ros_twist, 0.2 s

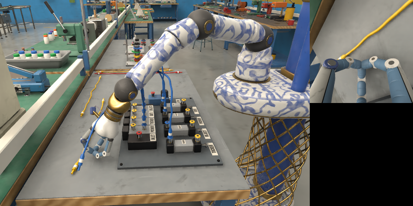R 719 314 818, 50 13 -86, -83 -22 -51, 0, tips 0 -7 133, 7 4 133, -6 5 133. Base. Camera 536 926 1309, -4 -89 -45, -100 5 -1

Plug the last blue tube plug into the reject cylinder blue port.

twist: {linear: {x: 0.000, y: 0.001, z: 0.062}, angular: {x: 0.00, y: 0.00, z: 0.00}}
gripper: {position: 0.000}
thumb: {thumb_x: 0.000, thumb_y: 0.000, thumb_z: 0.000}
index: {index_x: 0.000, index_y: 0.000, index_z: 0.000}
middle: {middle_x: 0.000, middle_y: 0.000, middle_z: 0.000}
cmd_vel: {linear: {x: 0.000, y: 0.000}, angular: {z: 0.00}}
